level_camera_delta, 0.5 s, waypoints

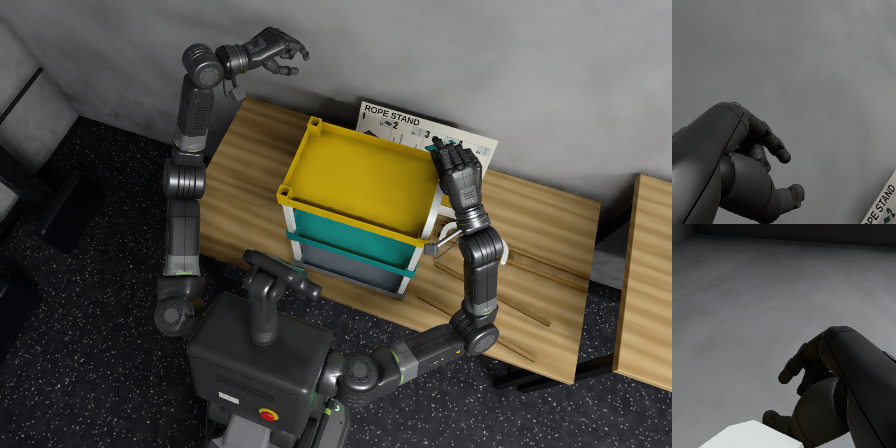R 203 833 544, -35 8 93, -11 -99 4, 17, tips 15 24 124, 15 70 125, 7 43 74, -10 40 66, -21 39 59. L -86 843 782, 60 76 26, -64 65 -41, 12, tips 15 -27 125, 15 -66 125, 6 -43 74, -10 -41 66, -21 -39 60. Base. Camera 1437, 0 91 41, 100 0 0

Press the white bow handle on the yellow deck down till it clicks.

R496530508497500500501t500500500i500501500m500500500r500500500l501500499 L500498498500500500500i500501500m500500500l500500500 B500500500
